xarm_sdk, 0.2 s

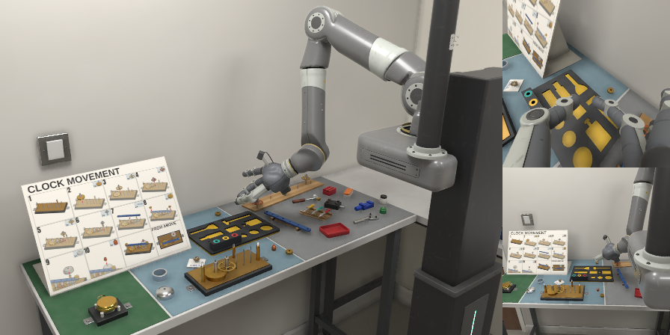R 516 294 982, 56 60 -57, 75 -67 3, 20, tips 0 -23 176, 30 125 157, 0 21 178, -30 125 157. Camera -691 1082 1599, 78 -53 -34, -56 -83 0
arm.set_servo_cartesian([516.1, 294.4, 982.0, 176.9, -55.0, 50.8])
arm.set_gripper_position(111)
arm.move_thumb(0.0, -22.5, 175.8)
arm.move_index(30.3, 124.7, 156.8)
arm.move_middle(0.0, 20.6, 178.5)
arm.move_ring(-30.3, 124.7, 157.1)

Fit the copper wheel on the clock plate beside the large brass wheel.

arm.set_servo_cartesian([541.9, 258.5, 976.8, 176.9, -55.0, 41.5])
arm.move_thumb(0.0, -22.7, 175.8)
arm.move_index(30.3, 124.4, 157.1)
arm.move_middle(0.0, 20.3, 178.4)
arm.move_ring(-30.3, 124.6, 157.1)
